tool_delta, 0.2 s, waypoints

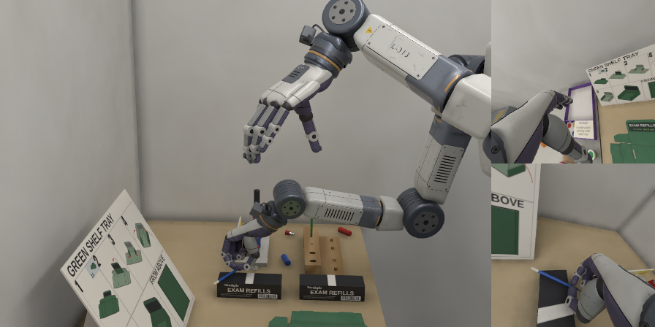R -24 680 1468, -15 97 -21, -81 0 58, 0, tips 17 36 106, 19 52 107, 7 44 68, -10 40 60, -21 40 54. L 59 267 1032, 0 100 0, 92 0 40, 96, tips 15 12 123, 21 -106 124, 4 -106 125, -13 -107 122, -28 -104 102. Base. Camera 718, 0 27 96, 100 0 0

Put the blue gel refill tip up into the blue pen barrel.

R503500488500500500501t500504498i500496498m500500497r500500499l500501499 L500500500 B500500500
